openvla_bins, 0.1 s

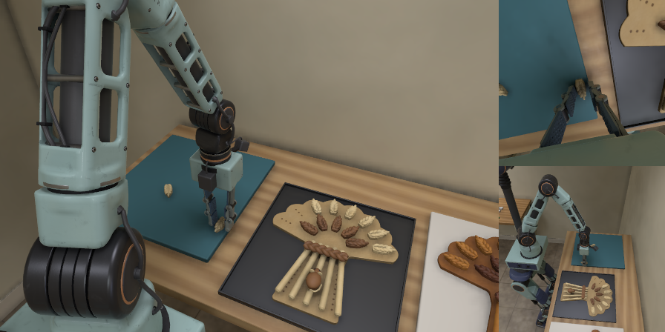R -66 125 890, 1 79 61, 91 25 -34, 30. Base. Camera 674, -1 -80 -60

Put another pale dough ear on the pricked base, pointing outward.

128 128 128 128 128 128 38 128 128 128
